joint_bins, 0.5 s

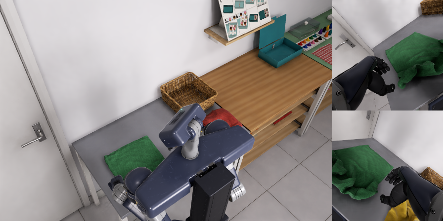R joints -9 -27 17 138 27 -71 -13, 325 -161 925, 9 18 -98, 97 22 13, 45, tips 15 17 124, 21 77 125, 4 77 125, -13 78 122, -28 80 109. L joints 11 -31 12 140 33 -72 -23, 307 195 922, 11 -18 -98, -98 12 -13, 43, tips 15 -18 125, 21 -76 126, 4 -76 125, -12 -76 121, -28 -79 109. Torso joints 619. Base. Camera -496 506 2389, 55 -41 -73, -60 -80 0

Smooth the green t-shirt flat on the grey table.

115 167 153 102 161 84 65 123 128 128 128 128 128 128 128 128 128 128 128 128 128 128 128 132 113 99 124 88 156 154 116 128 128 128 128 128 128 128 128 128 128 128 128 128 128 128 128 128 128 128
